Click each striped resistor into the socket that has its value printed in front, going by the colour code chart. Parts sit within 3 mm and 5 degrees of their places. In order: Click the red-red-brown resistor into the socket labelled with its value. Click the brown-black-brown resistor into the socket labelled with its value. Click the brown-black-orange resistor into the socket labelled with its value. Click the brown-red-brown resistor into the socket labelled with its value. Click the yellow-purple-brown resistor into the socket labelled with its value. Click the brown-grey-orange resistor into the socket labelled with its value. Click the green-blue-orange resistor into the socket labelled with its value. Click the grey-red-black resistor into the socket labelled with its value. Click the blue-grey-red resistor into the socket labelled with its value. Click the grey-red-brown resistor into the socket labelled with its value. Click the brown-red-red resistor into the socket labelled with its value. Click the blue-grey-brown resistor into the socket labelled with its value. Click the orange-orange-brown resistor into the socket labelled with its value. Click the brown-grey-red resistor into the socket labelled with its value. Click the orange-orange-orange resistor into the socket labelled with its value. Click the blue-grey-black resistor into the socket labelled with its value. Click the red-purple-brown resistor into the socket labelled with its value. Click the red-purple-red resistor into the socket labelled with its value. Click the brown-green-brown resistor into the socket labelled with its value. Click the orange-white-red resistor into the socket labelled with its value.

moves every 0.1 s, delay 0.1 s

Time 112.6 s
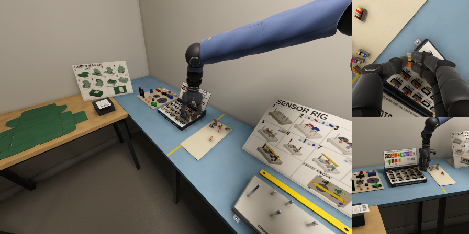C538 R520612399498600498400498503004t500484676i515510678m485512678e603488341

R473499539501468501500e457499514
R473499538501468501500e456500512
R475500535501469501500e456501511
R479504528501473501500e463504510
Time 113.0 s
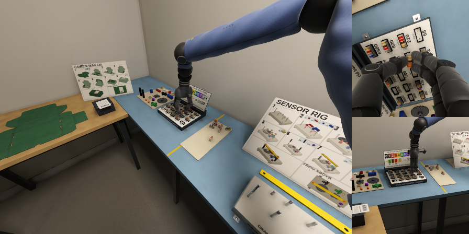C538 R511612414498600497407497462004t500484676i515510678m485512678e589487345

R485508521501479501500e472507509
R492510511501488501500
R497508503
R499504499
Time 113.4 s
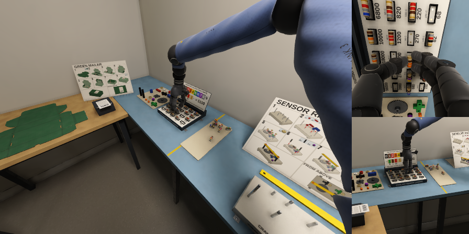C538 R504615424498600496424496436004t500484676i515510678m485512678e577488348

hold
hold
hold
R498500499501502499500
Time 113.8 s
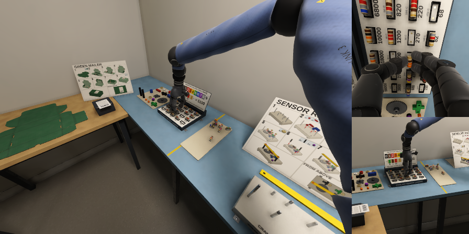C538 R504616424497600497424496435004t500484676i515510678m485512678e577489348

R497501499501504499500
R497502499501503499500
R498504500
R498505500
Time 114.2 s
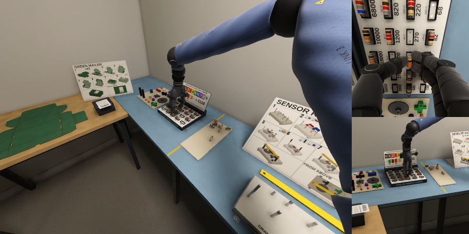C538 R504617424498600498421497438004t500484676i515510678m485512678e577490349

R499506500
R499508499
R499511499
R499515499
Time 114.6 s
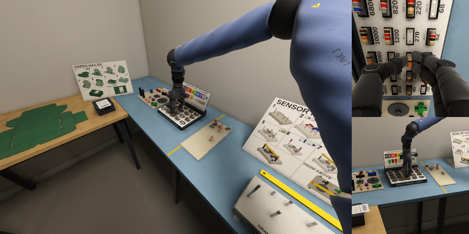C538 R503619424498600499421498438004t500485675i515510677m485512677e577491350

R500518499
R500518500
R500516500
R499510499
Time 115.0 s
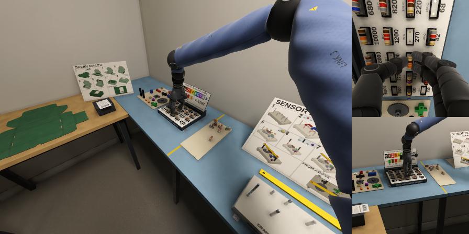C538 R503620425498600499421498438004t500485675i515511677m485512677e577492351

R499503499
R499498499
R499494499e497495498
R499494499
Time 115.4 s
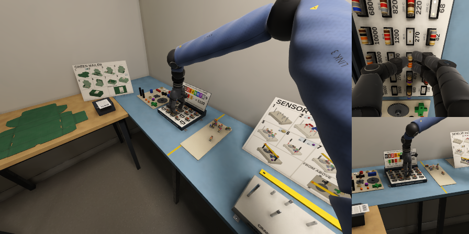C538 R503619424498600498421497438004t500485675i515511677m485512677e577492350

hold
hold
R499496499t500511495i500491496m500491496
Rt500501500i500500499m500500499
R499492499t500499500i500502500m500502500
